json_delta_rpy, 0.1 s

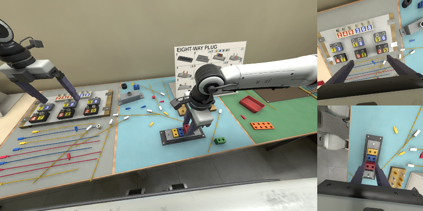R 358 -158 61, -1 0 -100, 100 9 -1, 37. L 510 390 147, 0 0 -100, 0 -100 0, 128. Base. Head -6 50. Camera 147 -8 484, 64 -6 -76, -10 -100 0

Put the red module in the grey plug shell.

{"right": {"position": {"x": 0.0, "y": 0.0, "z": -2.4}, "grip": 0.21}}
